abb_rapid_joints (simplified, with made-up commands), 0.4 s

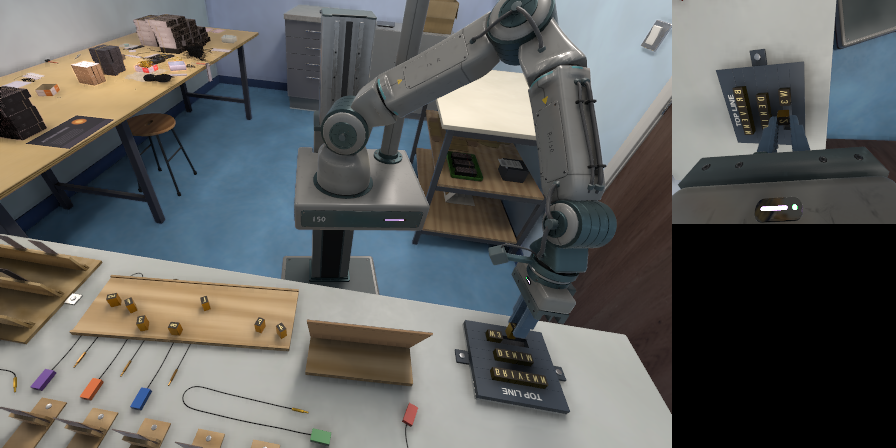R joints -73 47 -50 105 43 41 105, 498 298 867, 17 -4 -99, -96 20 -17, 16. Torso joints 496. Base. Camera 793 -91 1381, -74 8 -66, 6 100 6
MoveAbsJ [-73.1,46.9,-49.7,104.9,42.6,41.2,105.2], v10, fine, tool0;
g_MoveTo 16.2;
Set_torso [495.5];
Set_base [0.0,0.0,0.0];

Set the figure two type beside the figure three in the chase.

MoveAbsJ [-72.3,48.1,-48.4,105.1,43.5,39.9,104.6], v40, fine, tool0;
g_MoveTo 0.2;
